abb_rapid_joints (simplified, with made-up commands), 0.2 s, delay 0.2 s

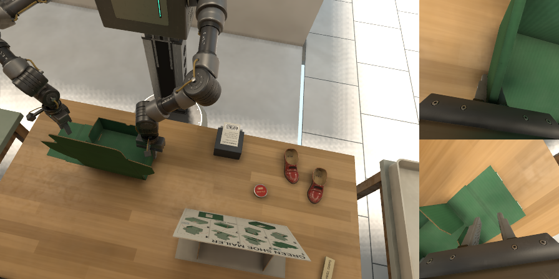R joints 85 39 -111 103 -63 -17 2, 511 -279 91, 15 0 -99, -48 -87 -8, 36. L joints 80 9 -119 84 -56 -17 -18, 535 99 23, 18 -1 -98, -5 -100 0, 10. Torso joints 800. Base. Camera 1002 375 1144, -47 -3 -88, -16 99 5
T_ROB_R: MoveAbsJ [84.8,38.9,-110.9,103.5,-63.1,-16.9,1.6], v10, fine, tool0;
T_ROB_R: g_MoveTo 36.3;
T_ROB_L: MoveAbsJ [80.4,9.3,-119.1,84.3,-55.6,-16.5,-18.1], v10, fine, tool0;
T_ROB_L: g_MoveTo 10.0;
Set_torso [799.7];
Set_base [0.0,0.0,0.0];

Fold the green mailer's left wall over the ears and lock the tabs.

T_ROB_R: MoveAbsJ [83.9,42.3,-116.9,92.7,-57.4,-7.4,-28.8], v300, fine, tool0;
T_ROB_R: g_MoveTo 30.3;
T_ROB_L: MoveAbsJ [79.6,9.5,-119.8,84.4,-53.8,-18.8,-18.9], v30, fine, tool0;
T_ROB_L: g_MoveTo 9.0;
Set_torso [797.6];
